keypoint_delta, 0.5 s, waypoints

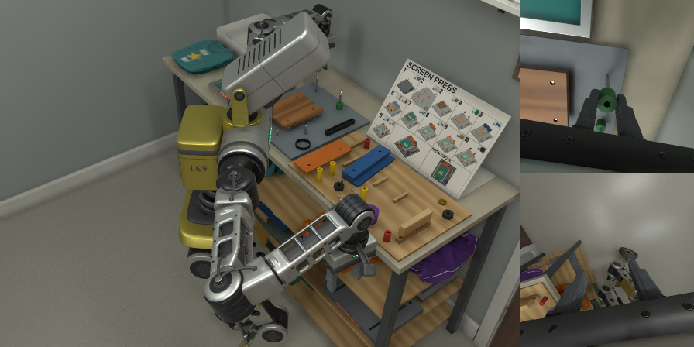R 179 995 767, 0 100 0, -87 0 -50, 60. L 213 1117 1880, 0 100 0, 87 0 49, 25. Base. Camera 2051, 0 66 75, 100 1 0

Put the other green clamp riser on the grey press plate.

L500522500495499497506499503 B500500500
